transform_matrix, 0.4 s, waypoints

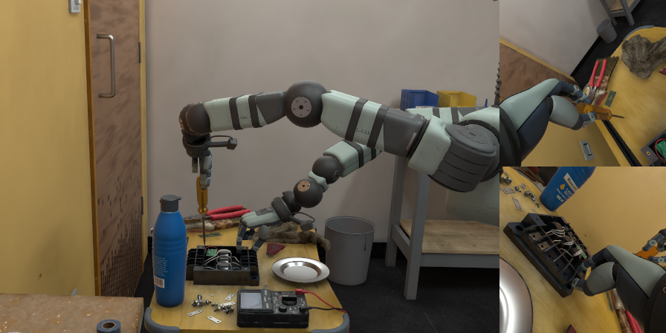R 523 265 31, 22 22 -95, 64 70 31, 7, tips 12 25 104, 13 51 106, 6 38 53, -9 36 46. L 657 268 167, 0 0 -100, -62 78 0, 17, tips 14 -23 104, 20 -51 105, 5 -55 104, -9 -36 47. Camera -260 1230 566, 61 -75 -26, -77 -63 3
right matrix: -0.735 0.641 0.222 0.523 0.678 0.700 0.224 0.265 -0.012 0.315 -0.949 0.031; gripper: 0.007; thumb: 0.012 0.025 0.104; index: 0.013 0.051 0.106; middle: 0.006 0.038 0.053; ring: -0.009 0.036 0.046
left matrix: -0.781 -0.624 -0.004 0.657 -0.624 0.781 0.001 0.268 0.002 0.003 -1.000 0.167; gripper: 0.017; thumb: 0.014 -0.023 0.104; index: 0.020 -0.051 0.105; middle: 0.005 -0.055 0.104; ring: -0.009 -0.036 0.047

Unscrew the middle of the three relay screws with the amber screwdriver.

right matrix: -0.735 0.640 0.222 0.523 0.678 0.701 0.222 0.265 -0.013 0.314 -0.949 0.028; gripper: 0.000; thumb: 0.014 0.046 0.097; index: 0.018 0.026 0.095; middle: 0.005 0.038 0.053
left matrix: -0.784 -0.621 -0.007 0.655 -0.621 0.784 0.002 0.269 0.005 0.006 -1.000 0.172; gripper: 0.002; thumb: 0.013 -0.039 0.100; index: 0.019 -0.049 0.104; middle: 0.005 -0.046 0.102
